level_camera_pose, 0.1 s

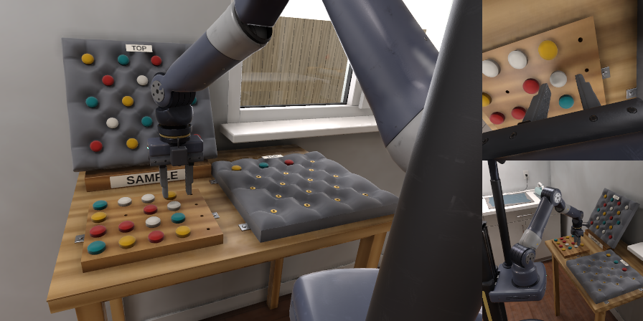R -130 315 594, 0 100 0, 93 0 37, 41. Base. Camera 359, 2 37 93, 100 -5 0
R467579399500600500593500537041 B500500500

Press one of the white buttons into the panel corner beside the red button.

R466579397499600500593501537041
